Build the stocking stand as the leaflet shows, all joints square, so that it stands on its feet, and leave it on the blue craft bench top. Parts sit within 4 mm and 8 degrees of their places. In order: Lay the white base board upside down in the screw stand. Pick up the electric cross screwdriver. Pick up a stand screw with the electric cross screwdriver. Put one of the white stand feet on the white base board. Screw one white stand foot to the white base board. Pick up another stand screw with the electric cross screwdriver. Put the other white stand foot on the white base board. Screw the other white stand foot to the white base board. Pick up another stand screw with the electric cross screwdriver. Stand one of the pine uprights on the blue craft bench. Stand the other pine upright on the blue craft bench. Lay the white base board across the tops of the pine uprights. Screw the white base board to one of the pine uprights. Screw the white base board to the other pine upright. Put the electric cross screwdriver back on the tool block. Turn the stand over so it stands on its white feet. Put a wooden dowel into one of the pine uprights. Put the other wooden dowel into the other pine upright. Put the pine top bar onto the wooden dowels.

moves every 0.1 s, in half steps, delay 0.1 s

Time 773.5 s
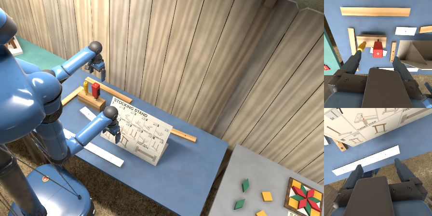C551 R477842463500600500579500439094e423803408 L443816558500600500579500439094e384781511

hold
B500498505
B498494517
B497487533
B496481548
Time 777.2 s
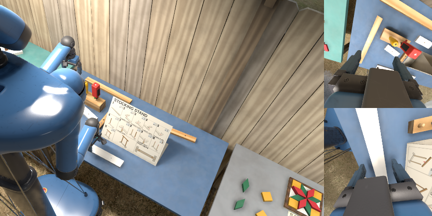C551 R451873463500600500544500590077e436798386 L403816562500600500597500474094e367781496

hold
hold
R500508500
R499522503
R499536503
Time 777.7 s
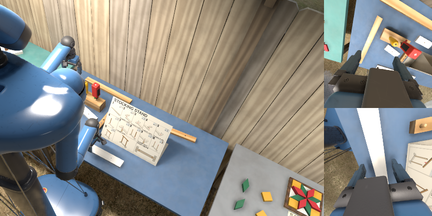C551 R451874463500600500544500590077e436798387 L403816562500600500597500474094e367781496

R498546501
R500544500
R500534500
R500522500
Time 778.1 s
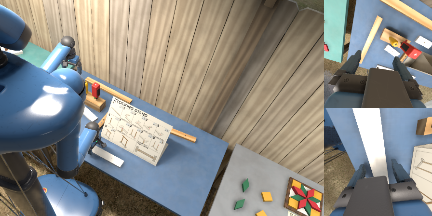C551 R451884463500600500544500590077e437799389 L403816562500600500597500474094e367781496

R500514500
hold
hold
R500500500500500500460
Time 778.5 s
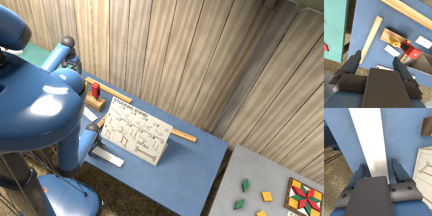C551 R451886463500600500544500590077e437799390 L403816562500600500597500474094e367781496

R500500500500500500460
R500500500500500500460
hold
hold
R500498500500500500460
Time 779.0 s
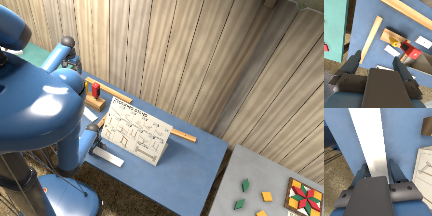C551 R451886463500600500544500590050e437799390 L403816562500600500597500474094e367781496

R500498500500500500460
R500498500500500500490
R498498501500500500490
R498498501500500500490
hold
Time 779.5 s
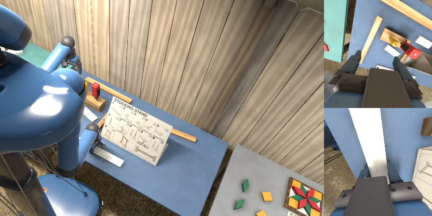C551 R451886463500600500544500590049e437799390 L403816562500600500597500474094e367781496

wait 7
R499486498 L498496501499502492485
R499472498 L498492501500502483500
R496456501499500503500 L499482498499504468500
R491442505498502505500 L501472496499508454500
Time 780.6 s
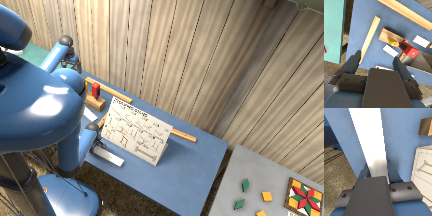C551 R451883463500600500544500590049e437799388 L404815562509600500596491473094e363783495

R470442517492508513500 L503462490496510446500
R447448529483516525500 L505456483493512445500
R428448542478522535500 L505452479491514446500
R416442551479528541500 L503448473487514445500
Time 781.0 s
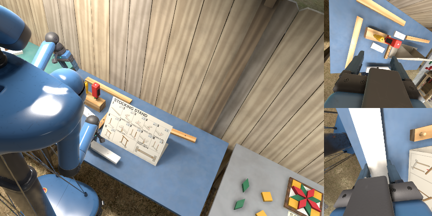C551 R443870468486599492551514585049e439801396 L404806559547588494582454466079e353787493

R416436555482534545500 L499448466483514447500
R421428558486536545500 L492446460483516447500
R429422557489536546500 L485444457481516447500
R440420557491538548500 L476446457479516448500
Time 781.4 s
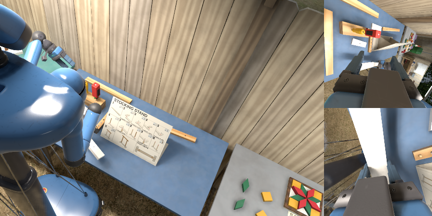C551 R425856480453587488561542567049e441803409 L403794552576561478552422466079e345790492

R449416560491538548500 L466448459481516447500
R457410566491536548500 L463452460482514449500
R468406566492532549500 L477464466485512459500
R475400566493530551500 L498478469489508470500
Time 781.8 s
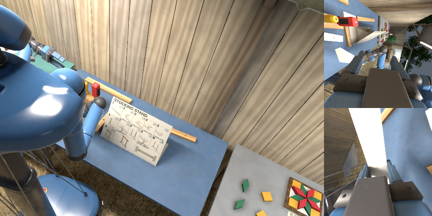C551 R414837493424565501558568546049e442803416 L396783543590525464516405474079e340792488

R483394567491524552500 L517492475494504483500
R492388567489518553500 L526500482
R495384565487508553500 L518502491
R499384562488500551500 L508500497
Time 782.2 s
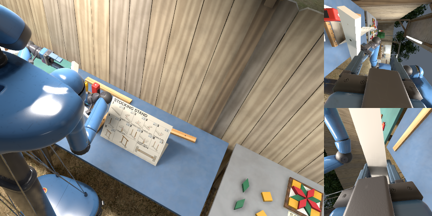C551 R411814508406531511533589531049e445802427 L400782539591513460505403478079e341794485

R499386558488490544500 L500500500
R498394549491484539500
R499420534495486527500
R500450517497490516500
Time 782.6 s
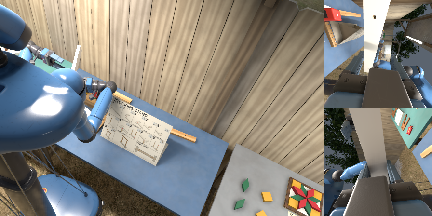C551 R411789521400499500499597523049e449799444 L400782539591513460505403478079e341794485

R499474504499494509500
R500490500
hold
hold
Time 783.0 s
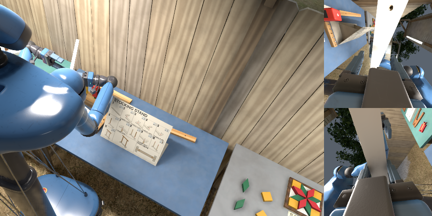C551 R411786522400495498494597522049e450798446 L400782539591514460505403478079e341794485

hold
hold
hold
R499500498
hold
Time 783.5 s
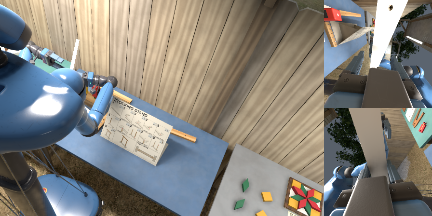C551 R411786522400495498495597522049e450798446 L400782539591514460505403478079e341794485

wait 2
L505500496
L514500493
L526500489
L535502484499500503500
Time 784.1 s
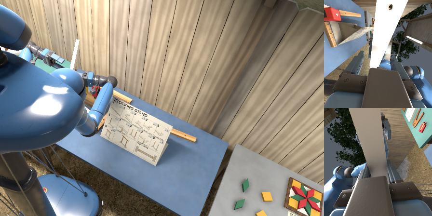C551 R411786522400495498495597522049e450798446 L402782538591514460505403478079e342794484

L538502482
L535502484
L529502486
L521502488
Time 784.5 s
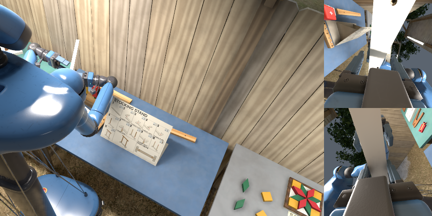C551 R411786522400495498495597522049e450798446 L410783534591514460506403478079e344795481

L514502493500498500500
L509502495
hold
hold
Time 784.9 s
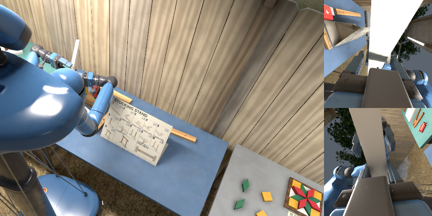C551 R411786522400495498495597522049e450798446 L413783533591515461506403478079e345795480

L500498500500500500460
L500498500500500500460
L500500500500500500460
hold
L499498498500500500460
L499498498500500500460
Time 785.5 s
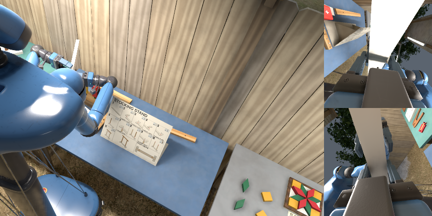C551 R411786522400495498495597522049e450798446 L413783533591515461506403478052e345795480

L499498498500500500460
L499498498500500500490
L500498500499500498490
L500498500499500498490
hold
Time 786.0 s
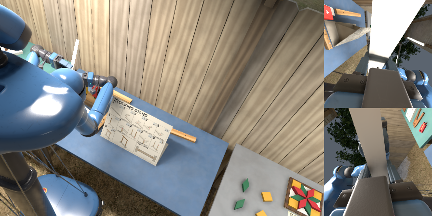C551 R411786522400495498495597522049e450798446 L413784533591514461506403478049e345795480

hold
hold
L499498498
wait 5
L499496498
hold
hold
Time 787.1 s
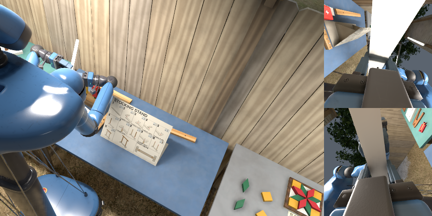C551 R411786522400495497495597522049e450798446 L413783533591515461506403478049e345795480

hold
R500500500500500500530
hold
hold
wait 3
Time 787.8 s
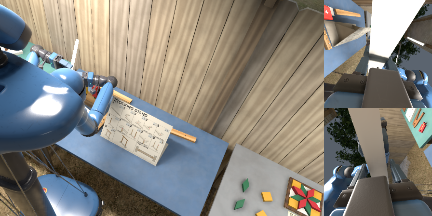C551 R411786522400495498495597522079e450798446 L413783533591514461506403478049e345796480

hold
hold
R504500499
R515500499
R532500499
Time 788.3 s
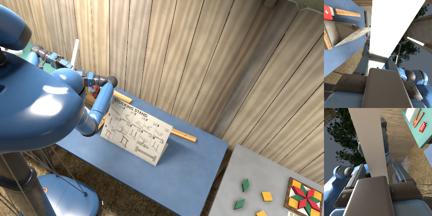C551 R412786522400495498495597522079e450798447 L413783533591514461506403478049e345796480

R549502500
R564500507501504497500 L502506495499498503500
R573496515502508495500 L509520488496494506500
R578490530506514487500 L517542475490488514500
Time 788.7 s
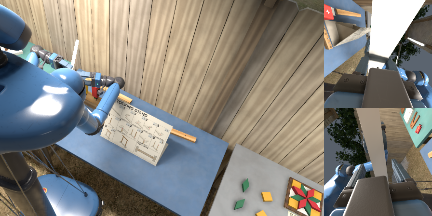C551 R426786524400497501497597523079e455796449 L414785532592516463509402480049e345796478

R584480547511524477500 L524568460483480525500
R593470554513534470500 L526584448477474531500
R600464556512538468500 L526592440473474537500
R601462551513538470500 L522594441472476540500
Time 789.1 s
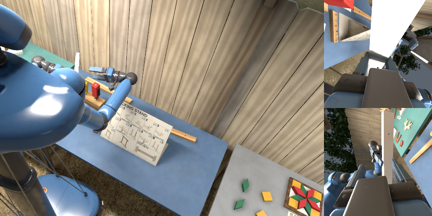C551 R446781535404516524523593529079e464792454 L419803522591533476534406499049e343801461

R601462545513536472500 L517592445470478542500
R584468534511530477500 L512592451470480542500
R559476522505520485500 L510592456470482542500
R531486510503512490500 L508594461471482544500
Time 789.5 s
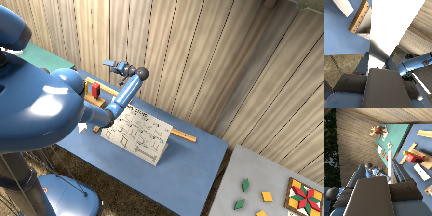C551 R465774543416529545544585528079e471788457 L423825511580556480560424527049e341803451

L507596466471482544500
R500500500 L506598470474482545500
L508600474474482547500
L508602476474484547500
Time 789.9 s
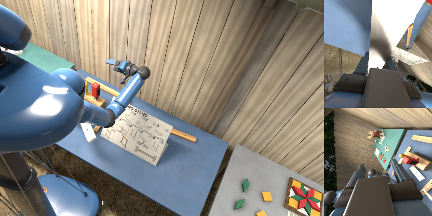C551 R466773543417530548547584528079e472788456 L425847504559577477576457549049e344803452

L507602476477486548500
L505594479482488546500
L504582482485492541500
L502566487489496529500
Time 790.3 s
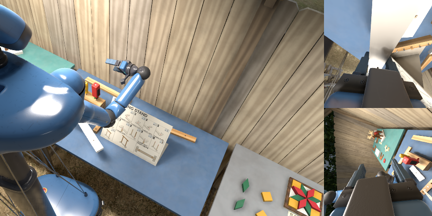C551 R466773543417530548547584528079e472788456 L426869499531590468579493560049e354800461

L500550494494498513500
L499538496499498503500
L497534499
L500526500
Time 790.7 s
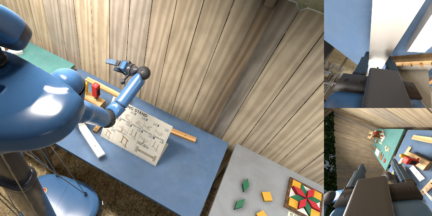C551 R466773543417530548547584528079e472788456 L426879498526591467579500562049e358799464

R500498500 L500516500
L500508500
hold
L500498500
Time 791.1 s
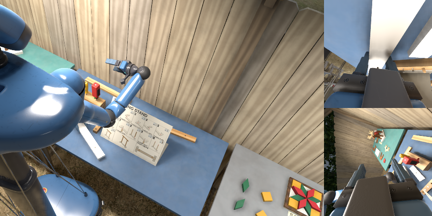C551 R466773543417530548547584528079e472788457 L426882498526591467579499562049e359798465

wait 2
L500500500498500501500
L500504500
L499506503
L499508503
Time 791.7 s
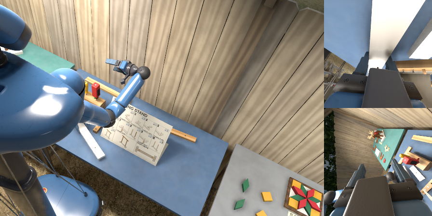C551 R466773543417530548547584528079e472788457 L426883498526591466579500561049e359798466

L498508501500498500500
L500508500
L499506498
L499504498
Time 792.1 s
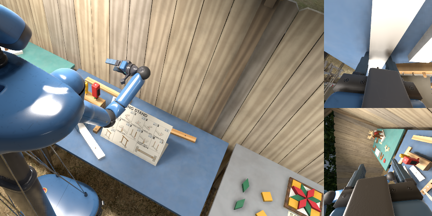C551 R466773543417530548547584528079e472788457 L426885499526591467578500562049e360798467

hold
hold
L500502500500500500522
hold
hold
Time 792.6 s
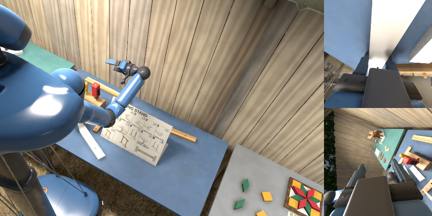C551 R466773543417530548547584528079e472788457 L426885499526591466578501562049e361797467

hold
hold
hold
L497496499
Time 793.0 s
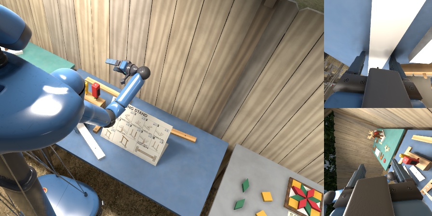C551 R466773543417530548547584528079e472788457 L426886499526591467578501562071e360797467

L497488499
L500478500
L500460500500502500500
L500444500500504500500
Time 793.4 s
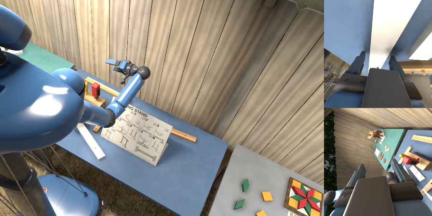C551 R466773543417530548547584528079e472788457 L426880499526591467579500562071e358798465

L496434499501512497500
L492430501505522496503
L487430507510536492500
L487432511514548491500
